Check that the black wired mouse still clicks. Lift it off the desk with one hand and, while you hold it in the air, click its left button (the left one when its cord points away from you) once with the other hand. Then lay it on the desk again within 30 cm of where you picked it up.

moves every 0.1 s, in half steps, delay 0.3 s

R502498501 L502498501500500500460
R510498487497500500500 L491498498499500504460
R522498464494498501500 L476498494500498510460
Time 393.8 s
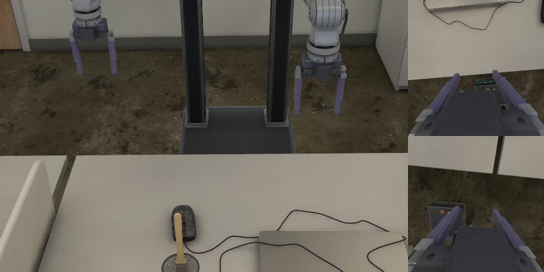C537 R424692580500600501400500504080e434629603 L560692526500600500400500504080e561629551

R533498444493498500500 L465496490499496514500
R541498433491498498500 L459496488498494519500
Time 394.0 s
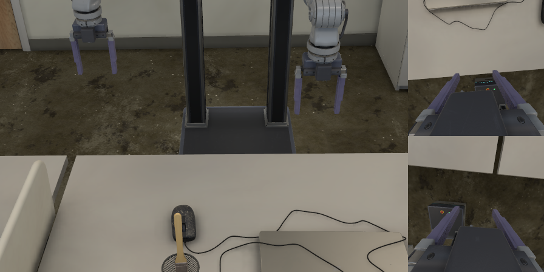C537 R425692579500600500400500504080e435629603 L560692525499600500400499504080e561629551

R545496426490498500500 L454492487497494520460
R547496423489498501500 L451490488499494522460
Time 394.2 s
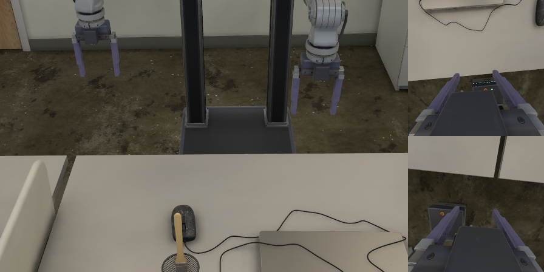C537 R427692575500600498400500503080e436629601 L557691525496600500400496503077e561629550

R549496419487496500500 L447488487499496524460
R553496415488496499500 L445486486498494526460
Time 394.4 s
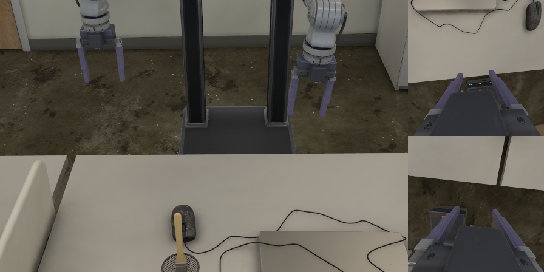C537 R433691566500600494400500502080e441629593 L551691523487599499401487500055e560629549

R556494412487496497500 L444482484496494525463
R555492409486498499500 L441480485498494526500
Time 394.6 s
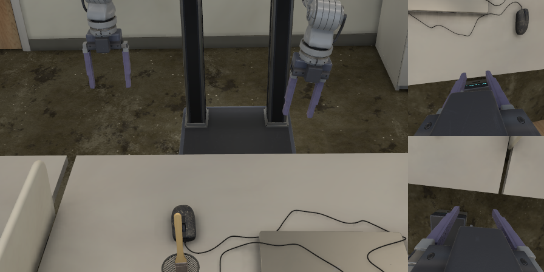C537 R437691559500600491400500502080e443629591 L547690522481598498402481499041e560629549

R555492409486498499500 L439476484498494526500
R559492404487496500500 L439474484498494526500
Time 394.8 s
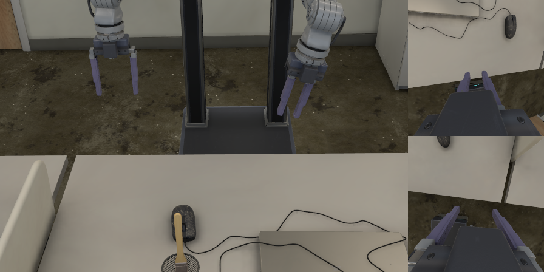C537 R442691550501599487400501500080e447629584 L541689520472596497404472497023e560629548

R559490404487496500500 L439472484496494528500
R558490406486496499500 L441468485496494528500
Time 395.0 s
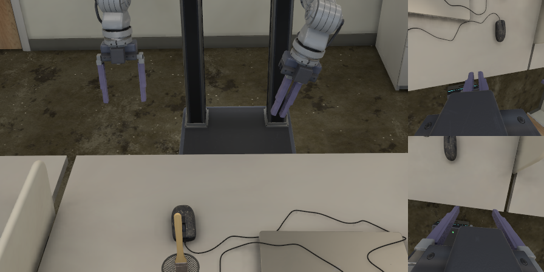C537 R448691540501598482400501499080e451629578 L535687518464593496407463495005e559629547

R556488407486496499500 L441466485499492527500
R554488410486496499500 L442466483498494526500
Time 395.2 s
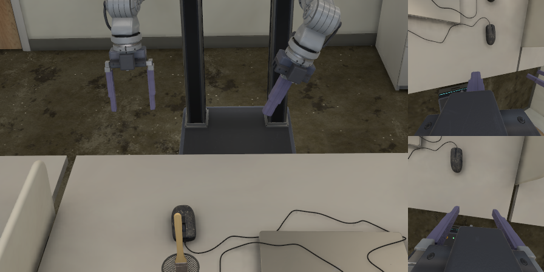C537 R456690527501597477400500498080e459629567 L527684516453588493412453493000e558629545

R553488415487498500500 L445464483498494526500
R551488418487498500500 L448464485497494523500
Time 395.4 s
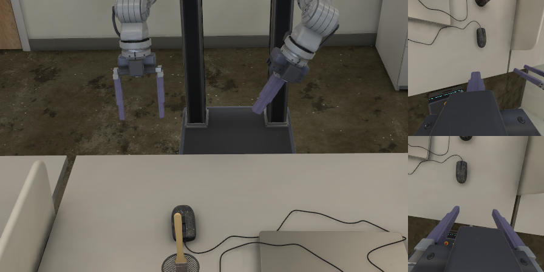C537 R460689520502596473400501496080e461629564 L522682515447584492416446492000e557629545

R548488421487496500500 L451464488497494523500
R545488429488496499500 L454464487499494522500
